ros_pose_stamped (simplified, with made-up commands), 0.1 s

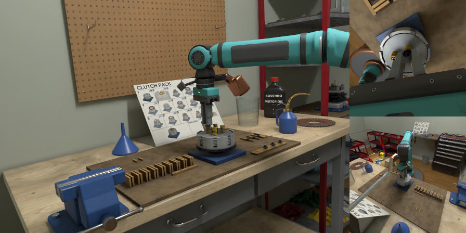R 703 220 141, 0 0 -100, 94 -33 -1, 18. Camera 3 968 361, 75 -64 -19, -66 -75 -8
pose: {position: {x: 0.7033, y: 0.2199, z: 0.1411}, orientation: {x: -0.815, y: -0.579, z: 0.002, w: 0.002}}
gripper: {position: 0.0184}

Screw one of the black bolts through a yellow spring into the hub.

pose: {position: {x: 0.7033, y: 0.2198, z: 0.1411}, orientation: {x: -0.816, y: -0.578, z: 0.003, w: 0.003}}
gripper: {position: 0.0234}
